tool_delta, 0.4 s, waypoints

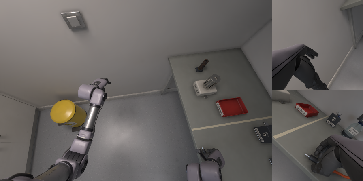R 406 812 -52, -2 100 6, 95 -1 33, 26, tips 15 26 124, 22 67 125, 5 67 125, -11 40 66, -27 38 59. L -208 783 338, 0 100 0, -24 0 -97, 96, tips 15 12 123, 26 -105 124, 5 -106 125, -16 -106 122, -40 -102 103. Base. Camera 827, 0 92 39, 100 0 0

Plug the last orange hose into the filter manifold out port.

R499499501501500500491t500505500i500495500m500496500r500500500l500500500 L500500500 B500500500
